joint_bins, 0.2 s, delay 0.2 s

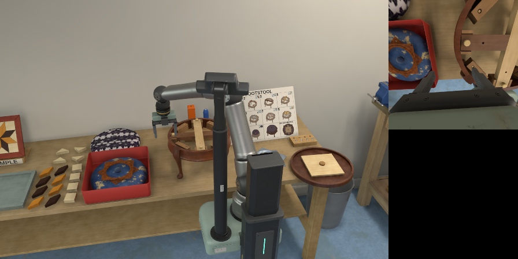R joints -7 22 42 91 -15 73 52, 428 320 247, 0 0 -100, 0 -100 0, 88. Torso joints 409. Base. Camera -1098 374 1224, 84 -11 -53, -16 -99 -5

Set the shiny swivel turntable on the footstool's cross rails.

129 128 128 128 128 128 127 204 128 127 115 128
